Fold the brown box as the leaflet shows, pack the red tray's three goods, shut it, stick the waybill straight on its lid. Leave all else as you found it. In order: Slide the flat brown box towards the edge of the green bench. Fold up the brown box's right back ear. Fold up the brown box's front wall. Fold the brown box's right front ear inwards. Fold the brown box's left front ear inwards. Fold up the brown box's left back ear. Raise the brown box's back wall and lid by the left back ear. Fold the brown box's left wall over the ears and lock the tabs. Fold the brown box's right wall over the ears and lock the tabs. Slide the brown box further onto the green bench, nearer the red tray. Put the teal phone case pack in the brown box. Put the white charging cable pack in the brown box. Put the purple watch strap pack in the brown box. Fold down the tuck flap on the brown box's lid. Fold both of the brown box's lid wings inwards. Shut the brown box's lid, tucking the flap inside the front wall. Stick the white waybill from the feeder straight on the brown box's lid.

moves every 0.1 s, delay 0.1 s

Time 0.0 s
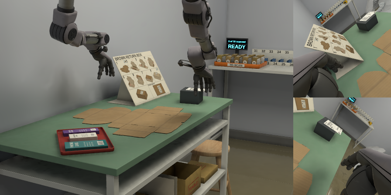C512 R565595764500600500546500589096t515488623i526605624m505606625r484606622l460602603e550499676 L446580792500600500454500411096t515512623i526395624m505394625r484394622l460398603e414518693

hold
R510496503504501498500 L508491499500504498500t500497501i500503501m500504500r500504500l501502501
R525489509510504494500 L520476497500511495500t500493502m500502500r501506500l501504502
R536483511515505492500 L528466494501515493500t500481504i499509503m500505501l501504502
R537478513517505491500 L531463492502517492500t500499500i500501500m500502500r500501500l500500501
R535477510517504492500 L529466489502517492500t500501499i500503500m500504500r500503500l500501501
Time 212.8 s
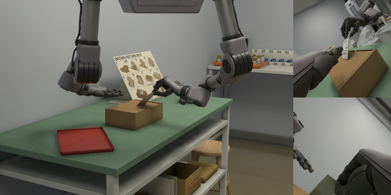C512 R507587729422541547465409521000t515536623i520547624m505546624r488543556l472540551e582545643 L455605713532591525428541444029t556396574i530359600m505347602r480355598l456378586e449548619

R473501518503500504500
R473503518502500503500
R475504515501500503500
R483508510
R492513505
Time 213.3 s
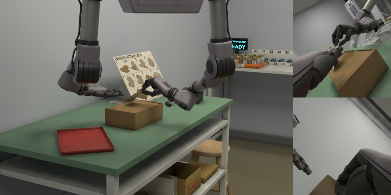C512 R494588737420534549471406518000t515536623i520547624m505546624r488543555l472540551e570548653 L455605713532591525428541444029t556396574i530359600m505347602r480355598l456378586e449548619

R501516500
R506517497
R508516495500500499500
R509515495499500498500
R508514495
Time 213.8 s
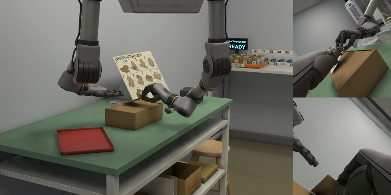C512 R497597736420535549470406519000t515536623i520547624m505546624r488543555l472540551e569548658 L455605713532591525428541444029t556396574i530359600m505347602r480355598l456378586e449548619

R507512496499500498500
R503507498
R501503499
R500501499
hold
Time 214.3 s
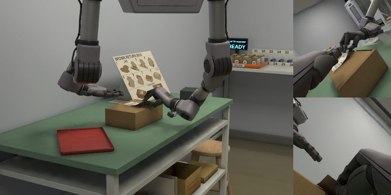C512 R499600735421537548468407519000t515536623i520547624m505546624r488543555l472540551e570548659 L455605713532591525428541444029t556396574i530359600m505347602r480355598l456378586e449548619

L502500503500500501500
L508502520498500506500
L516504538496500511500
L519504545496500512500
L517508537496500511500
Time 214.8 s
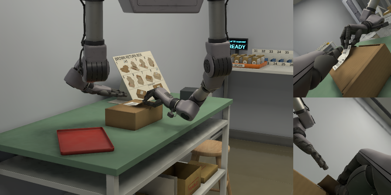C512 R499600735421537548468407519000t515536623i520547624m505546624r488543555l472540551e570548659 L459606726521596520424529443028t556396574i530359600m505347602r480355598l456378586e458547633

L510515522497500507500
L506521511
L502520504500500501500
L500514501
L500510500
